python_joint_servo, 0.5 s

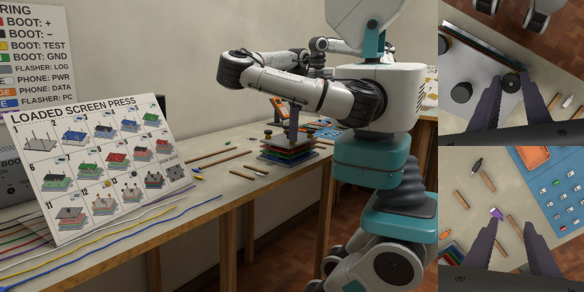R joints 146 67 -124 122 117 -96 101, 341 -303 146, 0 0 -100, -78 -63 0, 40. L joints 106 23 -83 124 -71 93 -50, 284 48 101, 0 0 -100, -46 89 0, 29. Torso joints 283. Base. Camera -136 1072 390, 56 -78 -28, -82 -58 -1
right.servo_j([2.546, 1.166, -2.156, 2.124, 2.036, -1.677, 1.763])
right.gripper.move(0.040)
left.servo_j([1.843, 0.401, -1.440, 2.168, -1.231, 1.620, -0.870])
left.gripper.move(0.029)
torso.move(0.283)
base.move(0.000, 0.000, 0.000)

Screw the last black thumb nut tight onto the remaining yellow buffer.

left.servo_j([1.837, 0.401, -1.435, 2.168, -1.233, 1.625, -0.915])
left.gripper.move(0.046)
